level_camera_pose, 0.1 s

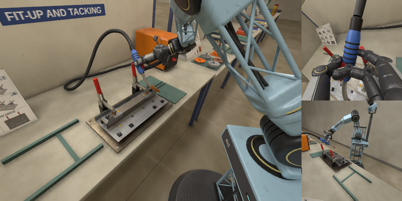R -43 355 754, -87 50 3, 31 49 81, 0, tips 0 -36 182, 30 21 178, 0 -29 124, -30 15 176. Base. Camera 1433, 3 64 77, 100 -5 0
R489589438413550503531549581000t500500500i500500500m500500500r500500500 B500500500

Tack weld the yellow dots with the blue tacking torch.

R498589445417554486520552583000t500516497i500487496m500500499r500491497
